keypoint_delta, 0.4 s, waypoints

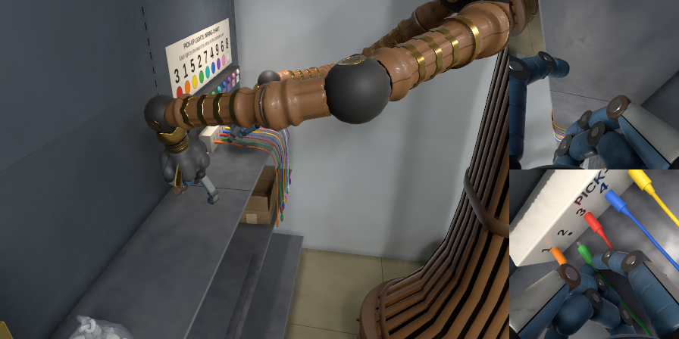R -123 614 1392, -55 82 13, 80 57 -20, 0, tips 0 27 137, 10 0 178, 0 -24 93, -10 -1 178. L -185 536 886, 10 92 39, -70 34 -63, 0, tips 0 -30 135, 55 0 179, 0 25 85, -54 0 179. Base. Camera 1641, -2 48 88, 100 5 0

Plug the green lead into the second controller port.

R500500500t500507487i485501491m500501511r515499491 L500500500t500496492i500500500m500500505r500500500
